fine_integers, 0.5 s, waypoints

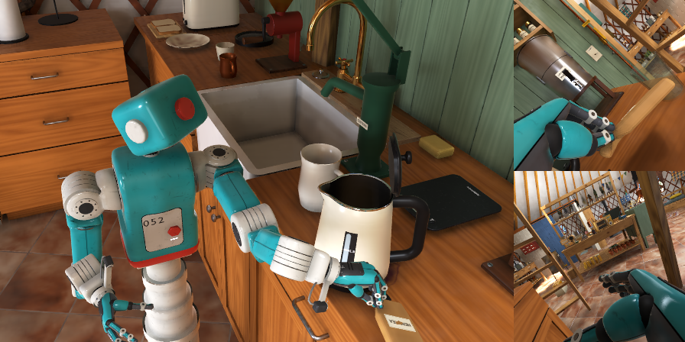R 351 -99 25, 52 83 -18, 84 -54 -4, 63, tips 10 -8 81, 14 69 82, 3 70 83, -8 70 80, -19 69 68. L 525 264 110, 29 44 -85, -26 -82 -51, 0, tips 9 -27 82, 16 -33 83, 3 -36 85, -9 -29 81, -18 -30 72. Camera 948 -125 721, -77 32 -55, 38 93 0
35120,-9872,2472,-17854,-9368,-14564,6340,983,-762,8133,1394,6941,8211,259,6984,8272,-829,7005,8028,-1857,6864,6761,52541,26432,10979,-25804,4558,-3016,0,926,-2745,8234,1636,-3310,8297,287,-3556,8453,-885,-2925,8081,-1755,-3034,7221

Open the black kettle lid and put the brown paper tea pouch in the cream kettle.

35145,-9840,2510,-17936,-9418,-14503,6340,982,-761,8133,1394,6941,8211,259,6984,8273,-830,7005,8029,-1858,6864,6762,52541,26473,10932,-25813,4554,-3016,0,1236,-4783,7333,1237,-2109,7797,313,-2568,7973,-804,-2779,8064,-1748,-3031,7221
